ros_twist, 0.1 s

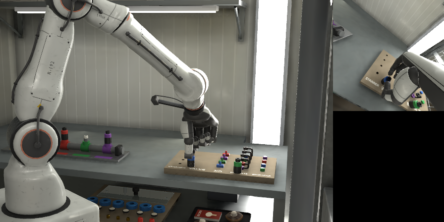R 583 -65 50, -1 0 -100, 86 50 0, 13, tips 24 42 154, 24 91 157, 9 62 105, -14 57 94, -31 55 85. Base. Camera -445 -993 472, 69 70 -19, 71 -70 1

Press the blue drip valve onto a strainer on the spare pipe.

twist: {linear: {x: 0.000, y: 0.000, z: 0.000}, angular: {x: 0.00, y: 0.00, z: 0.00}}
gripper: {position: 0.011}
thumb: {thumb_x: 0.000, thumb_y: 0.015, thumb_z: 0.000}
index: {index_x: 0.001, index_y: -0.013, index_z: 0.001}
middle: {middle_x: 0.000, middle_y: 0.000, middle_z: 0.000}
ring: {ring_x: 0.000, ring_y: 0.000, ring_z: 0.000}
little: {little_x: 0.000, little_y: 0.000, little_z: 0.000}
cmd_vel: {linear: {x: 0.000, y: 0.000}, angular: {z: 0.00}}
